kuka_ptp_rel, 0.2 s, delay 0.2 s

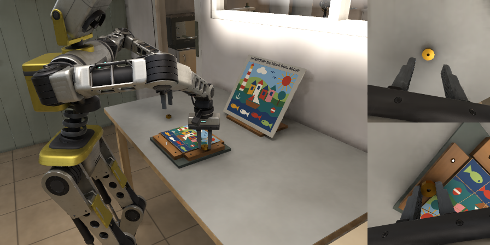R joints 98 4 -123 80 -75 61 164, 451 8 50, 0 0 -100, -100 7 0, 25. L joints 69 96 -90 132 77 -74 15, 269 365 73, 0 0 -100, -40 -92 0, 46. Torso joints 430. Base. Camera 468 -977 601, -8 90 -42, 100 7 -5

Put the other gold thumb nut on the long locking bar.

R: GRIP(35.1)
